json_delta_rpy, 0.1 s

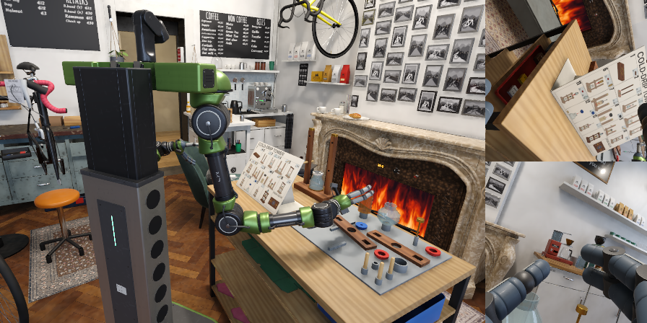R 411 -737 217, 57 -73 38, -81 -41 42, 28, tips 0 -23 146, 12 22 147, -12 22 147. L 610 196 183, 57 -72 -40, -10 -54 84, 126, tips 0 75 145, 12 -74 147, -12 -74 147. Base. Camera -728 -709 657, 87 39 -31, 42 -91 2

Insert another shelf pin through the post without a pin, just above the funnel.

{"right": {"position": {"x": -17.1, "y": -5.4, "z": 2.4}, "rotation": {"roll": 3.9, "pitch": -0.1, "yaw": -2.1}}}
